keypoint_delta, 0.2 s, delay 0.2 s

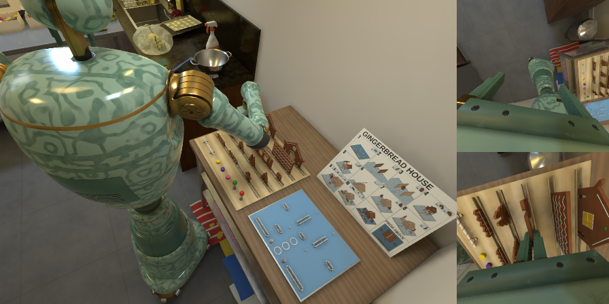R 123 837 869, 0 100 0, 88 0 47, 6. L -531 422 844, 0 100 0, 100 0 -3, 110. Base. Camera 942, 3 77 64, 100 -3 0

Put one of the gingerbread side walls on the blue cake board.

R503455494495501498504501501 L500500500
